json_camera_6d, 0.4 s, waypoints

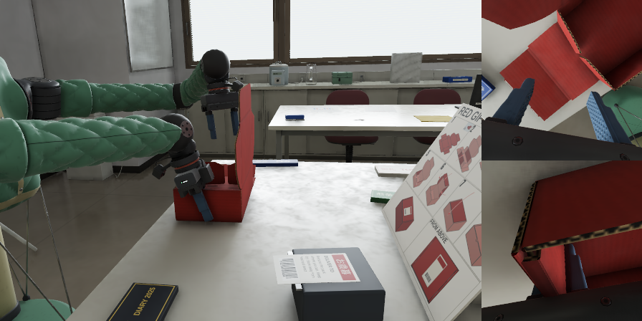R -77 127 887, 35 91 22, 14 -28 95, 9. L -49 -83 1142, 13 98 13, -86 18 -49, 67. Base. Camera 1142, -3 -96 -28
{"right": {"position": [-0.077, 0.127, 0.887], "rotation": [-0.925, 0.307, 0.225, 0.138, -0.279, 0.950], "gripper": 0.009}, "left": {"position": [-0.049, -0.083, 1.142], "rotation": [0.502, 0.048, -0.864, -0.855, 0.179, -0.487], "gripper": 0.067}, "base": [0.000, 0.000, 0.000]}

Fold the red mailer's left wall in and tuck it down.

{"right": {"position": [-0.076, 0.134, 0.887], "rotation": [-0.922, 0.315, 0.227, 0.140, -0.275, 0.951], "gripper": 0.007}, "left": {"position": [-0.039, -0.095, 1.165], "rotation": [0.822, -0.166, -0.545, -0.513, 0.198, -0.835], "gripper": 0.063}, "base": [0.000, 0.000, 0.000]}
